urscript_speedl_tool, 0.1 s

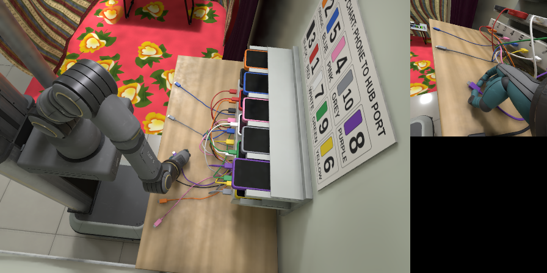R -64 832 348, -22 91 36, 82 -2 58, 4, tips 16 27 91, 16 48 92, 5 38 54. Base. Camera 832, 4 89 46, 100 -4 0

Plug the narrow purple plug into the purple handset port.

speedl(in_tool([0.000, 0.000, 0.000, 0.00, 0.00, 0.00]), a=5)
rq_move(242)
set_thumb([-0.010, -0.010, 0.000])
set_index([0.000, 0.020, 0.000])
set_middle([0.000, 0.000, 0.000])
set_base([0.000, 0.000, 0.00])
